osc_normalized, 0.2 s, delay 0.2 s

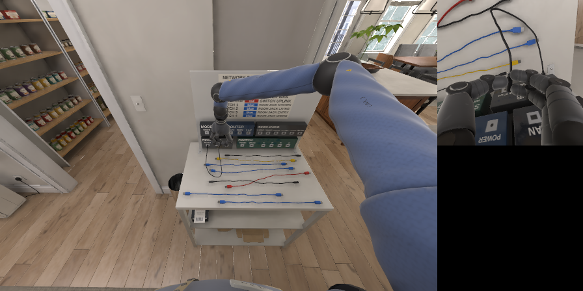R 853 -17 176, 8 -1 -100, 35 94 2, 3, tips 0 -15 160, 15 9 161, -15 12 160. Base. Head 0 42. Camera 143 -4 810, 74 0 -67, 0 -100 0

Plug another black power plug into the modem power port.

[0.058, 0.221, 0.060, 0.009, 0.000, 0.198, 1.00, 0.000, 0.000, 0.000, 0.000, 0.000, 0.000, 0.000, 0.000, 0.000, 0.000, 0.000, 0.000, 0.000, 0.000]
